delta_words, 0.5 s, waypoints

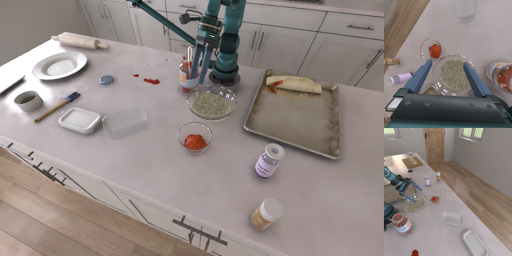R 10 369 528, -25 88 -40, -28 33 90, 80. Camera 558, -1 77 64, 100 2 0

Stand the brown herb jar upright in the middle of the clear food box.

R right 12 up 6 near 26 tipnear 3 cw 4 tipright 5
